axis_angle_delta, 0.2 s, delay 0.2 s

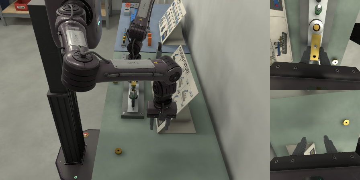R 413 -393 1043, 0 0 -100, -100 0 0, 50. L 303 9 973, 0 0 -100, -100 0 0, 24. Base. Camera 308 -1025 1754, 0 77 -64, 100 2 3

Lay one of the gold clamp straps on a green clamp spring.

right position: 0.0 0.0 0.0
left position: 0.0 0.0 -1.0; rotation: -0.84 -0.53 -0.15 0.1; gripper: 0.0
base: 0.0 0.0 0.0
